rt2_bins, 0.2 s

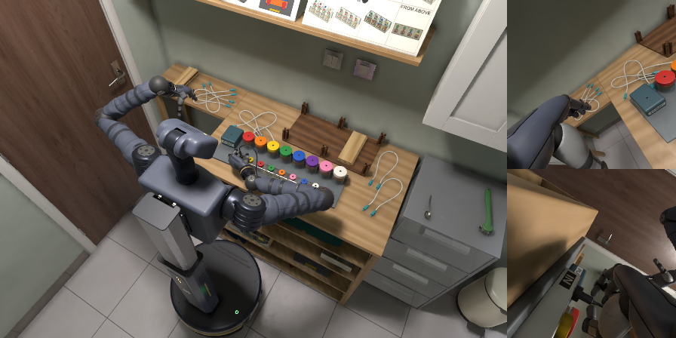R 443 52 944, 94 29 -17, -30 95 0, 7, tips 16 32 106, 18 62 108, 7 45 63, -10 43 57, -22 42 51. L 420 308 1149, 0 0 -100, -100 0 0, 96, tips 15 12 123, 21 -106 124, 4 -106 125, -13 -107 122, -28 -104 102. Base. Camera -376 -529 2204, 49 31 -81, 50 -87 -3

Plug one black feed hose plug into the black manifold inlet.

0 120 119 148 126 136 123 211 128 126 128 128 131 128 128 128 132 128 127 130 129 127 131 128 128 128 128 128 128 0 128 128 128 128 128 128 128 128 128 128 128 128 128 128 128 128 128 128
